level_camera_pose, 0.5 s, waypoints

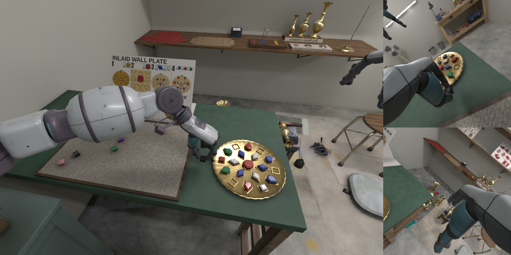R 553 293 500, 0 100 0, -11 0 99, 119, tips 21 -13 152, 30 130 154, 6 130 155. L 45 513 413, 4 100 -1, -98 4 17, 6, tips 21 -39 153, 24 -74 154, 9 -56 79. Base. Camera 1433, 0 67 74, 100 0 0
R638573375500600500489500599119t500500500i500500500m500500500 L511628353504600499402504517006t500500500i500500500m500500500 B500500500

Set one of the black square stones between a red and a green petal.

L529629341503600497414504551000t502488497i502511496
